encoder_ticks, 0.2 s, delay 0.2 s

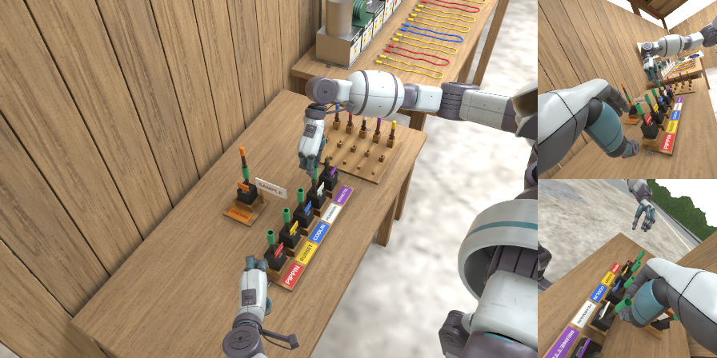R joints 66 39 -49 96 90 -83 -51, 654 -112 195, -3 0 -100, -10 100 0, 7, tips 22 37 153, 24 74 155, 9 55 79. L joints 6 84 -15 116 160 -24 -86, 540 319 214, 22 -52 -83, -59 60 -54, 68, tips 21 -14 153, 30 -102 155, 6 -102 155. Torso joints 520. Base. Camera 150 735 1242, 42 -52 -74, -82 -57 -7
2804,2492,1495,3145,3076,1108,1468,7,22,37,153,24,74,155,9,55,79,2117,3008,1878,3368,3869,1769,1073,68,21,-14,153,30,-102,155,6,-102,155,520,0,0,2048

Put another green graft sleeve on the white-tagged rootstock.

2789,2489,1491,3136,3066,1121,1453,0,22,49,150,26,64,151,9,55,79,2117,3008,1879,3367,3869,1769,1072,68,21,-14,153,30,-102,155,6,-103,154,520,0,0,2048
